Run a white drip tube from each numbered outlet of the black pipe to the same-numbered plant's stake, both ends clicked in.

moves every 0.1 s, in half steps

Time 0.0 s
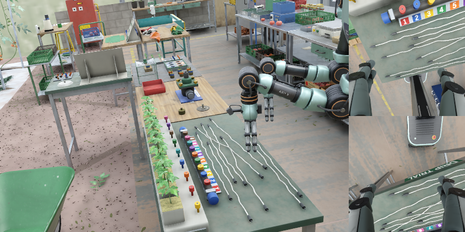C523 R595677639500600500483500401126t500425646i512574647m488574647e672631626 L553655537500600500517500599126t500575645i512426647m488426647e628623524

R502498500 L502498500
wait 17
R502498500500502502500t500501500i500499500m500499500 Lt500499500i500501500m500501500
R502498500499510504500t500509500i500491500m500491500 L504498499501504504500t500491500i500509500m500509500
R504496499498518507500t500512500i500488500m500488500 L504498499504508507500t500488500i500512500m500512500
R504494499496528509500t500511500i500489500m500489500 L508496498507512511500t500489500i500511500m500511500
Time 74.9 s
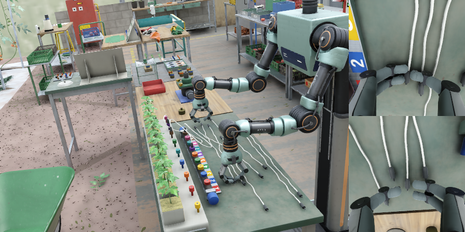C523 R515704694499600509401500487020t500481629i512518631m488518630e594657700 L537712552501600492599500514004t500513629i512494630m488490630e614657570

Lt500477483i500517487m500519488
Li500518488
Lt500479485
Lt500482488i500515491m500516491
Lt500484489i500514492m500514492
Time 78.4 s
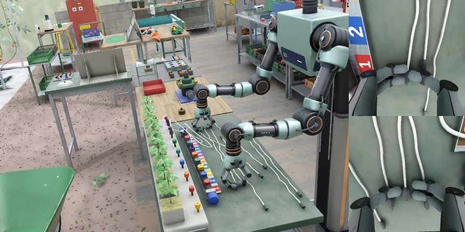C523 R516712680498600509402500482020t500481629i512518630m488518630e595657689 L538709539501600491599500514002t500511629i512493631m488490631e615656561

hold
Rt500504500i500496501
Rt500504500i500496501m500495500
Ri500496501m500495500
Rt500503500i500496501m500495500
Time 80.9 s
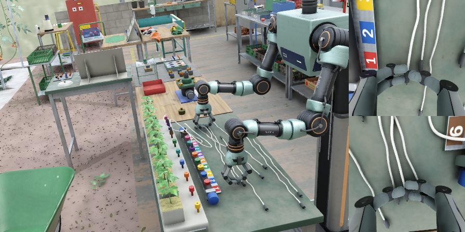C523 R517707680495600497401495489001t500488629i512504631m488510630e598659693 L539703542494600501598505521002t500511629i512493631m488490631e618656557

R552410493456524515500t500518488i500484490m500484491 L545418557536476530500
R567406490452526516500t500519486i500483488m500483489 L556414577541474531500t500481486i500518488m500518489
R573412488452526516500t500521484i500480486m500481488 L560420586540474529500t500479483i500519486m500519487
R573422488450526514500t500522483i500480485m500480487 L559428588543474531500t500478483i500520486m500520487
R565434488450524514500 L553442582542474529500
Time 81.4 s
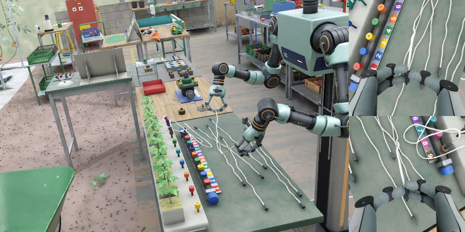C523 R534684676475588461403481518001t500488629i512504631m488509631e617660719 L552683562464588529586519548002t500511629i512494631m488490631e646656544

R551452489455520511500i500480485 L540458562537478526500
R533472492465516509500 L526476539530482521500
R513488495475512506500 L513490518520488516500
R503494497483508506500t500520486i500482488m500482489 L503496505515492511500t500480485i500518488m500518489
R502498500491504504500t500517489i500485490m500485491 L500498500t500483488i500515490m500515491
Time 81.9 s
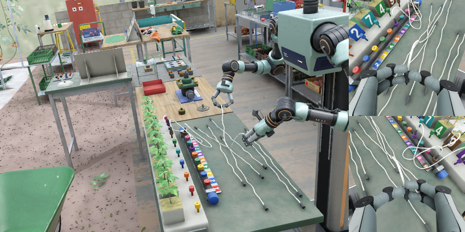C523 R540678674463574444408480534001t500488629i512504631m488509631e630649742 L557678570447574541576520562002t500511629i512494631m488490631e665648533

hold
hold
hold
hold
B500505500
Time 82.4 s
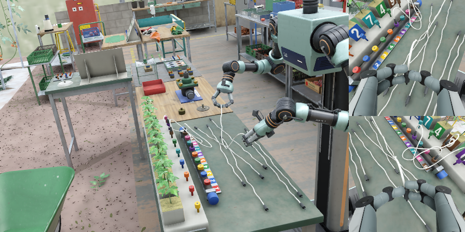C523 R540678674463574443408480534001t500488629i512504632m488509631e631648744 L557678570447574541576520562002t500511629i512494631m488490631e665647532

B501515500
B502528500
R502496491502500500500 B503541500
B504552501
B505559501
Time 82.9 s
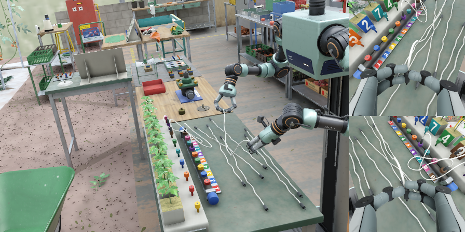C523 R541678655464574443408481534001t500488629i512504632m488509631e632649726 L559678550447574541576520562002t500511629i512494631m488490631e667647516

B505563501
B505563500
B505561500
B504555500
B503546501
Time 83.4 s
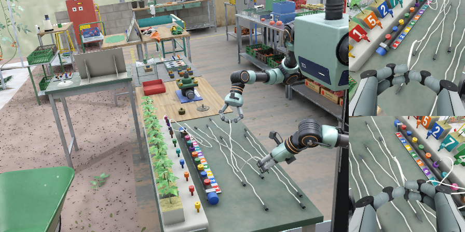C523 R544678622464574444408480534001t500488629i512504632m488509631e635649694 L561678518447574541576519562002t500511629i512494631m488490631e669647484

B502536501
B502524500
B501510500
hold
hold
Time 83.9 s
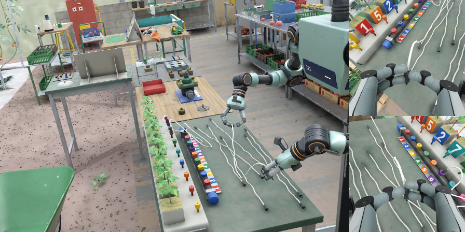C523 R545678614464574444408480534001t500488629i512504632m488509631e635648684 L562678510447574541576520563002t500511629i512494631m488490631e671647473

hold
R503496497
hold
hold
hold
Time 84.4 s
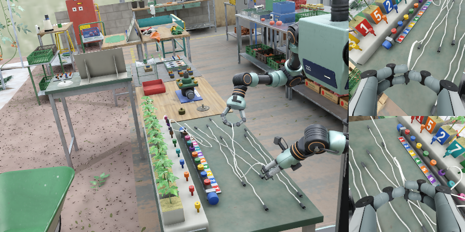C523 R545678614464574444408480534001t500488629i512504632m488509631e635648683 L562678509447574541575520563002t500511629i512494631m488490631e671647473

hold
R497498497488500503500 L498498500508494506500
R488498484475502506500 L490496494515488513500
R463500458461506510500 L468494485524482521500
R440500430453506511500 L445490477529478526500
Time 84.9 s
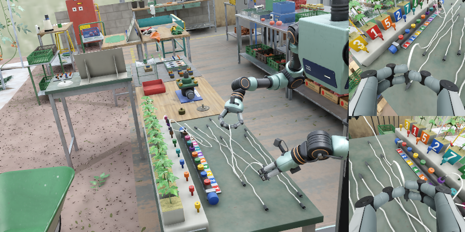C523 R539678608459559431410484540001t500488629i512504632m488509631e636650681 L557677508435562544567519572002t500511629i512494631m488490631e673645470

R423500412453506511500 L429488472529476526500
R416502403457504511500t500518487i500483488m500484490 L424486469526478522500
R416506403459504510500t500520486i500482487m500482489 L425484473524480521500
R419510405461504510500t500522483i500480485m500480487 L428484475522482521500
R427518411463504509500t500523482i500479484m500480486 L433486477522482521500
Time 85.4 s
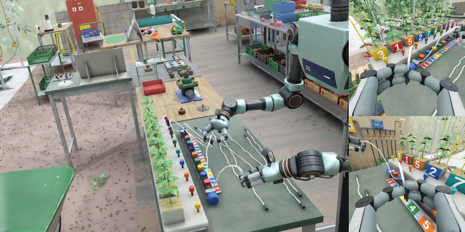C523 R516679582452524416412492548001t500488629i512504631m488509631e625663647 L536673500417537542549511586002t500511629i512494631m488490631e665652478

R432524418463506509500 L441486479524482521500
R444528431471504507500 L453490485521482519500
R457530449483502504500 L467492490519484518500
R473530467492502502500 L482496494516486515500
R487528482t500522483i500480485m500481487 L493496498513488511500
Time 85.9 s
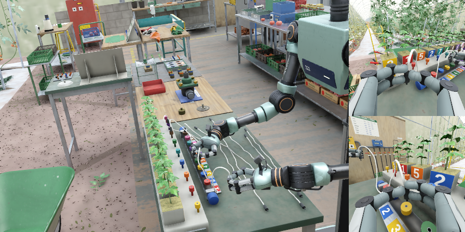C523 R504687567449505414414498551001t500489629i512504631m488509631e609661631 L526671497407517534535501594002t500511629i512494631m488490631e659657486

R496516493t500520485i500482487m500482488
Rt500517488i500484489m500485490 L502496501503498503500
hold
hold
hold
hold
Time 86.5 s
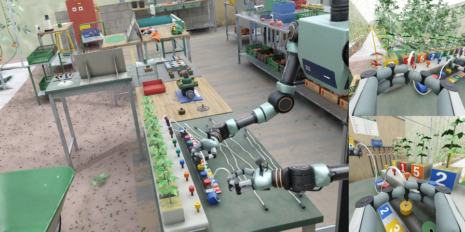C523 R503688566449506414414498551001t500488629i512504632m488509631e608660630 L526671496406514533533500594002t500511629i512494631m488490631e659658488

R503498503 L503498503
L501496506
R503498503
hold
L502498501
hold
R502500500
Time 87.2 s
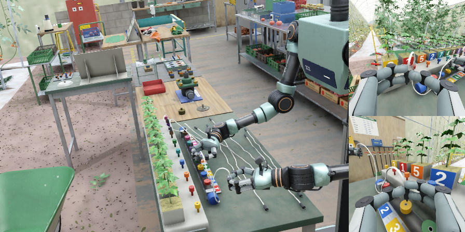C523 R503688567449506414414498551001t500488629i512504632m488509631e608660630 L526670497407514533533500594002t500511629i512494631m488490631e659658488

R503506497498500499500
R503508497497500497500
R502510500
R502510500
R502512501
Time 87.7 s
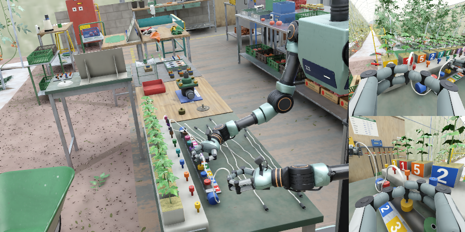C523 R503691566449506414414500551001t500488629i512504632m488509631e607660630 L526670497407514533533500594002t500511629i512494631m488490631e659658488

R503514503502500500500
R503518505t500518487i500483488m500484490
R503520505t500520485i500482486m500482488
Rt500522483i500480485m500480487
Rt500523482i500479484m500480486
